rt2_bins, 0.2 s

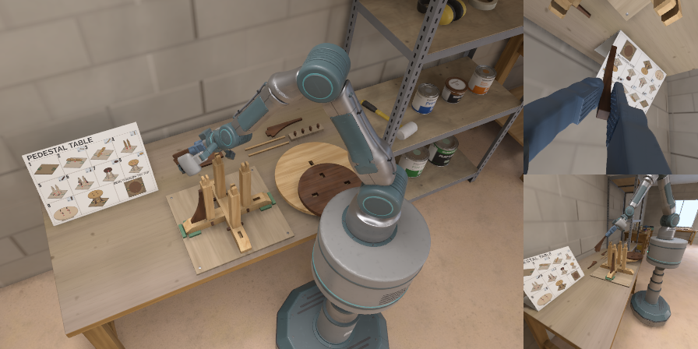R 512 397 1107, 59 37 -72, -49 87 5, 11. Base. Camera -467 656 2247, 54 -29 -79, -44 -90 2

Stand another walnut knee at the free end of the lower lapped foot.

0 135 107 123 109 134 144 237 128 128 128
